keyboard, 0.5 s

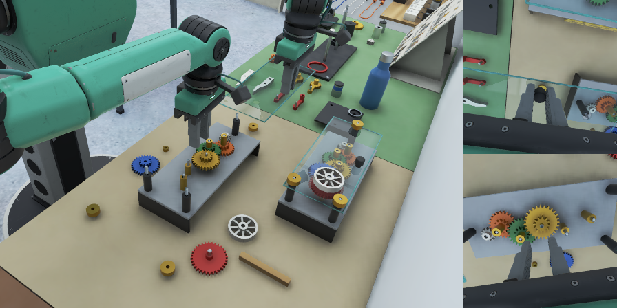R -24 493 615, 0 100 0, -47 0 -88, 25. L 171 455 780, 0 100 0, -52 0 -85, 17. Base. Camera 605, 6 65 75, 100 -9 0

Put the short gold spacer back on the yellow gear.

R> a69 f32 w69 e2 L> x16
